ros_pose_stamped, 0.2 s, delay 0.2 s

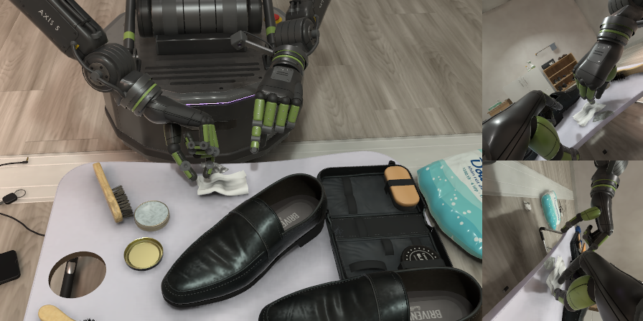R 522 -10 287, 63 17 -76, -19 98 6, 1, tips 15 35 124, 16 58 125, 7 44 72, -10 39 63, -22 40 56. L 476 94 307, 53 -24 -81, -79 21 -58, 55, tips 15 0 124, 15 -95 127, 6 -44 74, -10 -41 66, -22 -39 60. Camera 1152 13 883, -74 5 -67, 7 100 0
right_pose: {position: {x: 0.5220, y: -0.0101, z: 0.2869}, orientation: {x: -0.081, y: 0.934, z: 0.060, w: 0.343}}
right_gripper: {position: 0.0011}
right_thumb: {thumb_x: 0.0153, thumb_y: 0.0349, thumb_z: 0.1241}
right_index: {index_x: 0.0161, index_y: 0.0584, index_z: 0.1254}
right_middle: {middle_x: 0.0067, middle_y: 0.0436, middle_z: 0.0724}
right_ring: {ring_x: -0.0099, ring_y: 0.0393, ring_z: 0.0632}
right_little: {little_x: -0.0218, little_y: 0.0400, little_z: 0.0564}
left_pose: {position: {x: 0.4758, y: 0.0939, z: 0.3065}, orientation: {x: -0.567, y: 0.765, z: -0.268, w: 0.148}}
left_gripper: {position: 0.0546}
left_thumb: {thumb_x: 0.0150, thumb_y: 0.0003, thumb_z: 0.1242}
left_index: {index_x: 0.0153, index_y: -0.0947, index_z: 0.1269}
left_middle: {middle_x: 0.0060, middle_y: -0.0438, middle_z: 0.0742}
left_ring: {ring_x: -0.0097, ring_y: -0.0405, ring_z: 0.0665}
left_little: {little_x: -0.0215, little_y: -0.0390, little_z: 0.0600}

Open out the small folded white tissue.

right_pose: {position: {x: 0.5220, y: -0.0161, z: 0.2920}, orientation: {x: 0.037, y: 0.948, z: 0.123, w: 0.292}}
right_gripper: {position: 0.0047}
right_thumb: {thumb_x: 0.0154, thumb_y: 0.0327, thumb_z: 0.1244}
right_index: {index_x: 0.0158, index_y: 0.0610, index_z: 0.1257}
right_middle: {middle_x: 0.0066, middle_y: 0.0438, middle_z: 0.0743}
right_ring: {ring_x: -0.0099, ring_y: 0.0400, ring_z: 0.0653}
right_little: {little_x: -0.0218, little_y: 0.0400, little_z: 0.0580}
left_pose: {position: {x: 0.4815, y: 0.0910, z: 0.3081}, orientation: {x: -0.571, y: 0.761, z: -0.276, w: 0.135}}
left_gripper: {position: 0.0438}
left_thumb: {thumb_x: 0.0150, thumb_y: -0.0093, thumb_z: 0.1241}
left_index: {index_x: 0.0152, index_y: -0.0976, index_z: 0.1249}
left_middle: {middle_x: 0.0060, middle_y: -0.0438, middle_z: 0.0741}
left_ring: {ring_x: -0.0097, ring_y: -0.0406, ring_z: 0.0664}
left_little: {little_x: -0.0214, little_y: -0.0389, little_z: 0.0599}
